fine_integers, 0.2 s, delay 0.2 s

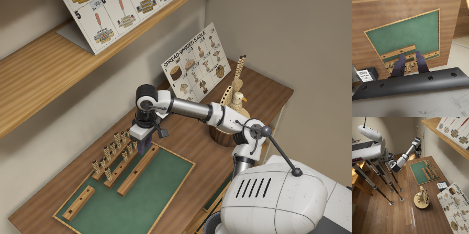R 636 -99 1208, -1 19 -98, -8 98 19, 28. Base. Camera 126 364 2209, 39 -49 -78, -79 -61 -1
63554,-9875,120812,1310,-31189,-2935,2824,0,0,0

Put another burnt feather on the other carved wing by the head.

63511,-9953,120838,1310,-31193,-2954,2824,364,2285,9
